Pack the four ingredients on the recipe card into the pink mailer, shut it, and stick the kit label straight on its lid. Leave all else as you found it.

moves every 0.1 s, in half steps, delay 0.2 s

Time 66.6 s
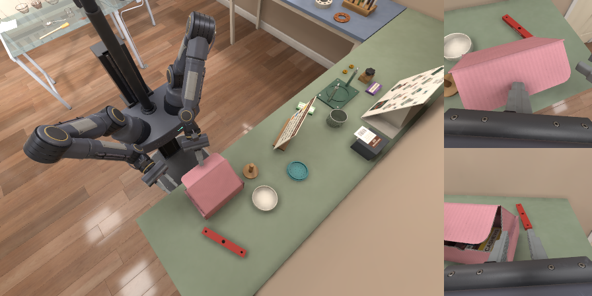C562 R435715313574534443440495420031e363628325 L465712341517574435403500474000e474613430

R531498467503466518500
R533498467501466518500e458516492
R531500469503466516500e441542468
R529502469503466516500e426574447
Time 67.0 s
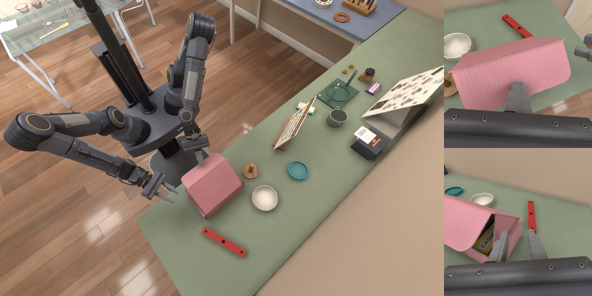C562 R441714304582545464464490407031e351622332 L465712340517574435403500474000e474613430

R527500471501470516500
R521498469499474514500e422632433
R521496473500476512500e450630442
R535500481502472512500e498608448
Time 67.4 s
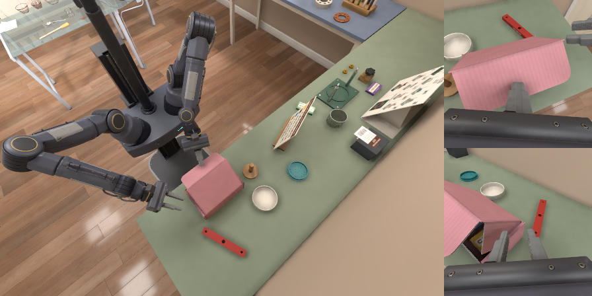C562 R447714296581556485491488401031e332644319 L465712340517574435403500474000e474613430

R554506488501466514500e540590449
R570512497501464516500e574572451
R580518505501464518500e599556458
R586520509501466518500e615544468
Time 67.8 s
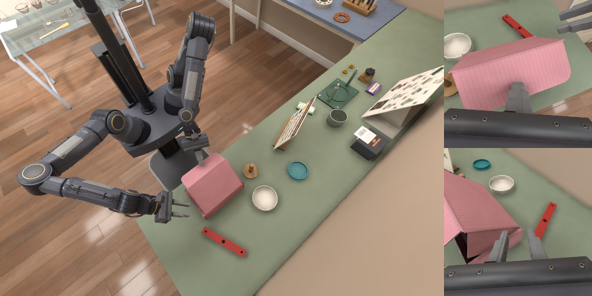C562 R455715292578563502512489401031e333661311 L465712340517574435403500474000e474613430

R588522509501466516500e625542477
R588522509501466516500e636540489
R586524509501468516500
R584526511501470516500
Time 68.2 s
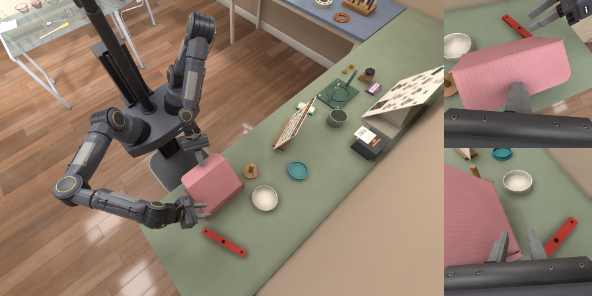C562 R477720293564573524542494409031e365674303 L465712340517574435403500474000e474613430

R579532515501472514500
R565546526500482510500
R545554534500492504500
R521544535
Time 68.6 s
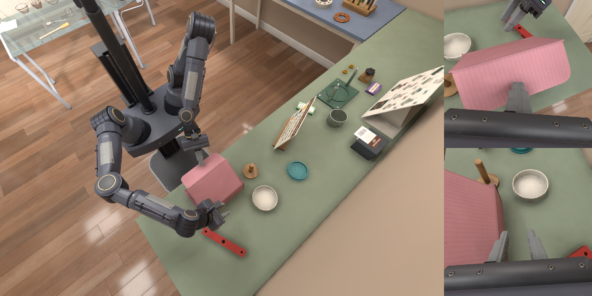C562 R494728297550578537560500420031e393680309 L465712340517574435403500474000e474613430

R501530532
R487514528e472506489
R483504525e472502489 L500504500
R489498514e482500495 L504514496
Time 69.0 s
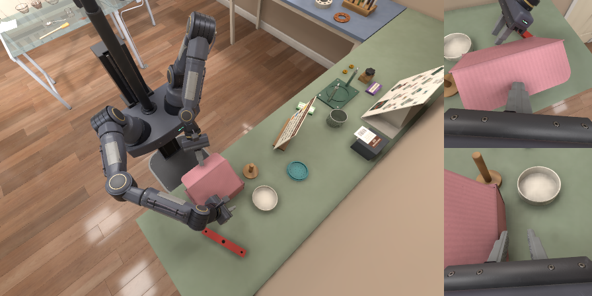C562 R496736303549579538561500420031e395683309 L465712340517574435403500474000e474613431

R494500510e498504498 L510526490
L513534484
L513538484
L506538494
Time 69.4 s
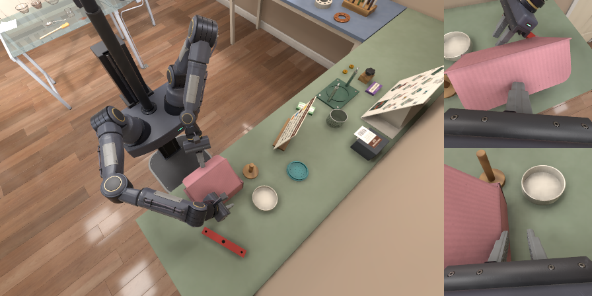C562 R495736305550579537560500420030e391683307 L467717338517574435403500474000e477616426

L498542502
L494544508
L492542508
L494538506
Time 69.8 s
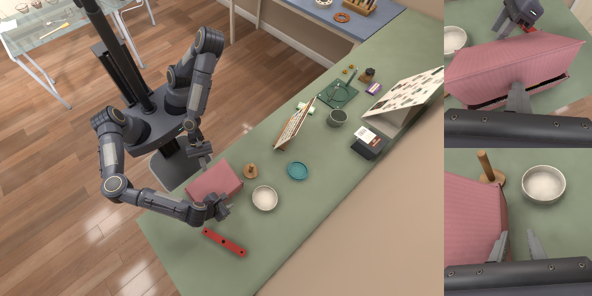C562 R495736305550579537560500420030e391683307 L467726338517574435403500474000e483623420

L496532504
L498518502
hold
hold
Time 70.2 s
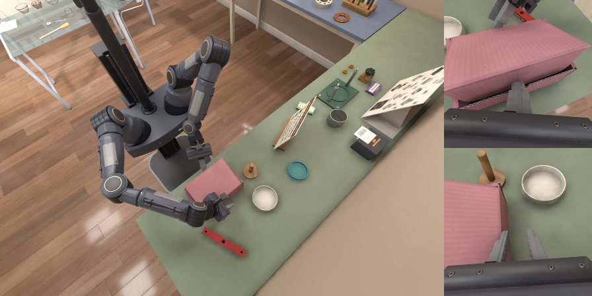C562 R495736305550579537560500420030e391683307 L466732339517574435403500474000e486627416

hold
L489494514
L479480525498500500500
L481448521494500498500
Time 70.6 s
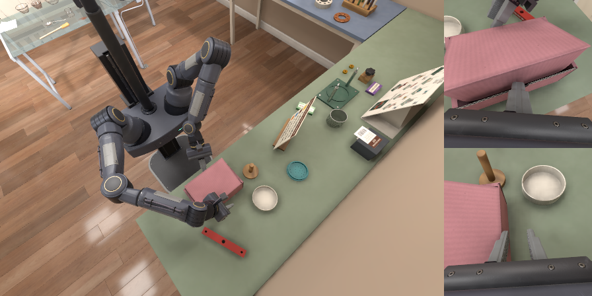C562 R495736305550579537560500420030e391683307 L466732340517574435403500474000e486628416

L490420510490500496500
L508414492488500496500
L525424471488500496500
L542458448492500498500
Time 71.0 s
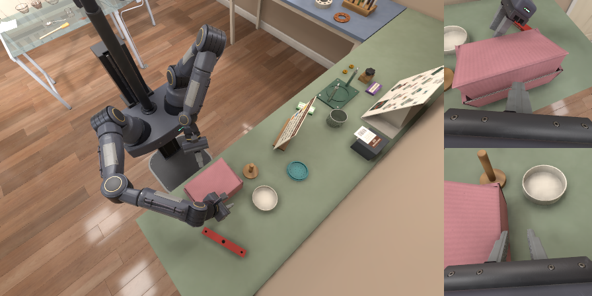C562 R494736306549579537560500420031e391683307 L463720343519570431403500474000e482621423

L550494440
L529526467
L502544498
L489550514
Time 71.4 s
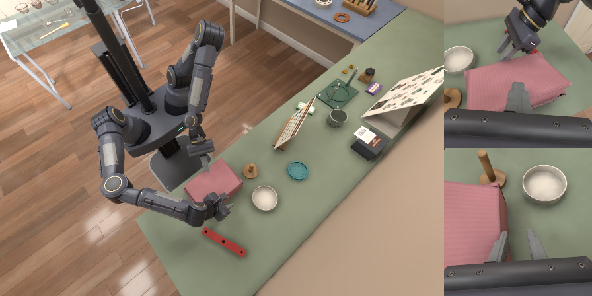C562 R495736306549579537560500420031e391684307 L472714332519567428403500474000e481619427

L487548516
L489548516
R498498502 L490546512
L492534508
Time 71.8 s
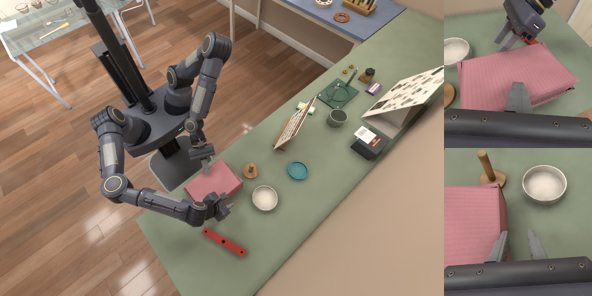C562 R494736306549579537560500420031e391683307 L470724334519567428403500474000e487626421

L496524504
L500518502
L498518502
hold
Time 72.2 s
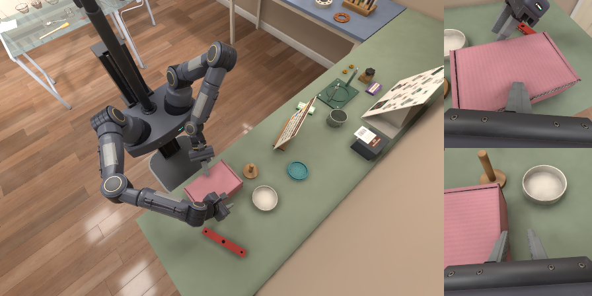C562 R494736306549579537560500420031e391683307 L469731335519567428403500474000e492632416

hold
L500502502
hold
R500496500 L500498504
R504478496 L496480506
R506454492 L498460512500500500512
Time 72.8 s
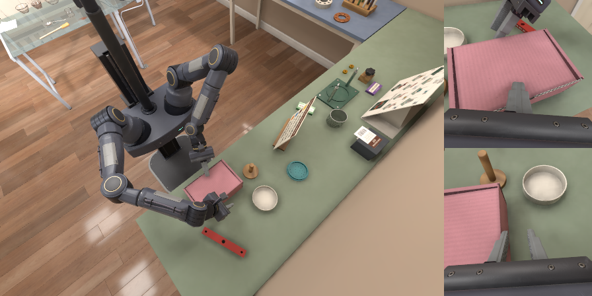C562 R494736306549579537560500420031e391683307 L469733335519566428403500474000e493634415

R492430490498504500500 L523450531502504494500
R472422491498512498506 L554456550504506490537
R441442484500522496500e415460479 L576464559503508486500
R413474477502530494539e383476474 L582472557503510484500
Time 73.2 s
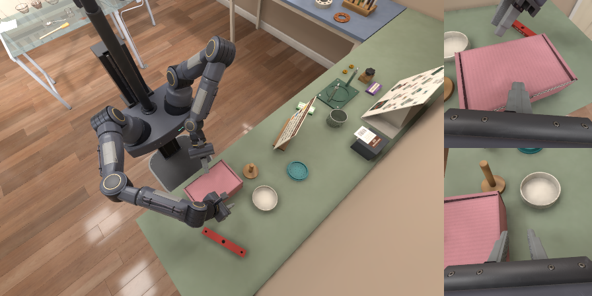C562 R494725304550579536558500419031e388675307 L473725340520567428403503476001e490625427

R397490472502534494500e365472483 L588462543505514478500
R397490476500534494500e372466497 L581444523507516474500
R397494476500534494500 L570428499509516470500
R401492476500534494500 L555418478509516470500
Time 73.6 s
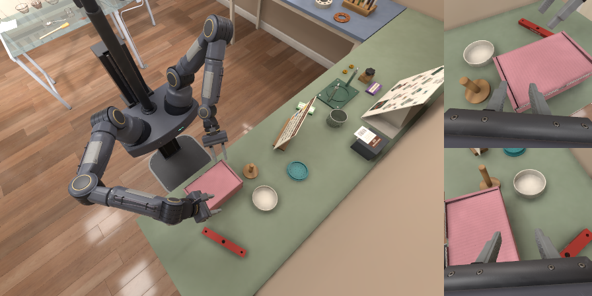C562 R478720299559577525542498409064e367670304 L488719349522566428403515483037e488620440

R411494477500530494500 L539422469507516474500
R423494481500526496500e423476525 L531430469505514478500
R429494483502524496500e431480527 L529436471505512478500
R427494481502524496500e435474532 L527436471505512478500
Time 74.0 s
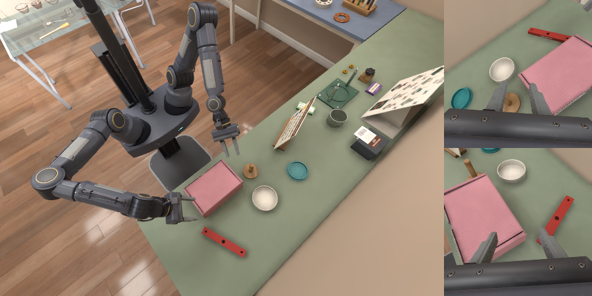C562 R457718294567574509518496402070e343661307 L501703346527565429406535496037e474610443

R423492481500524496500e435468538 L529432471505512478500
R417492479500526496500e436466544 L529434473505512478500
R407492477500532494500e432462554 L525444479503510482500
R399492476500534494500e438450566 L518462487501506486500
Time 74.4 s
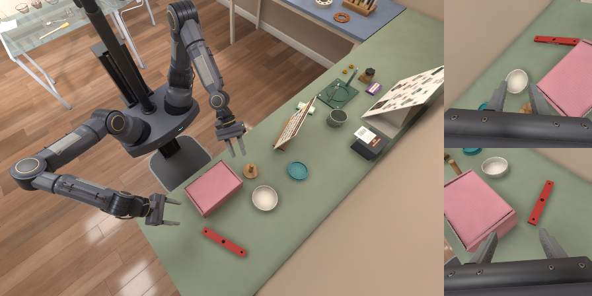C562 R439717289570571495497497400070e325653317 L508687338531563429415551508037e455605435

R397490476500534494500e446450570 L508482496
R397492474500534494500e454454570
R397492474500534494500
R395492474500536494500
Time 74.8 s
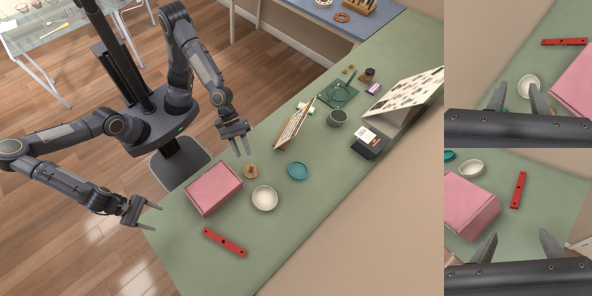C562 R417715283570568477471497404070e312643333 L511680335533562429419558512037e452605433

R397492476500534494500
R407492477500530496500
R429494483500522496500
R460496491500514498500
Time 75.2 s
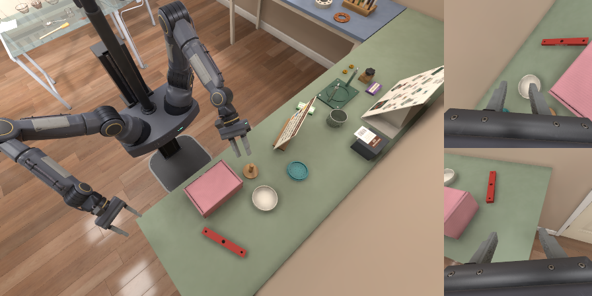C562 R394714277564565460447499415070e304638347 L511681335533561429419558512037e452605433

R482498497
R496498502500502500500
hold
hold
